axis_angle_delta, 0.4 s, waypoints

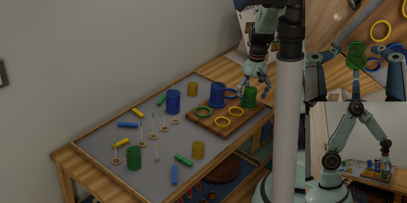R 296 -283 93, 0 0 -100, 95 31 0, 82, tips 0 -49 146, 42 24 146, -42 24 147. Base. Camera -315 882 948, 57 -58 -58, -72 -70 -1

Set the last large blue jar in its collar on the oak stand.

position: 0.0 -0.1 2.1; rotation: 0.63 0.20 0.75 0.6; gripper: 8.2; thumb: 0.0 -0.1 0.0; index: 0.1 0.1 0.0; middle: 0.0 0.0 0.0
base: 0.0 -0.1 0.0
